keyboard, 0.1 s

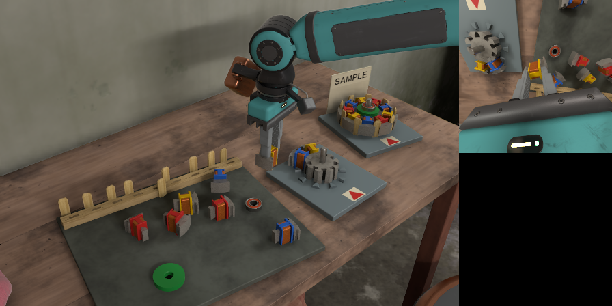R 85 580 853, -1 100 -1, -60 -1 -80, 24. Camera 710, 0 57 82, 100 0 0

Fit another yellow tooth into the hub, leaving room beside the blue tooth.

> d17 f5 w5 e1 x24
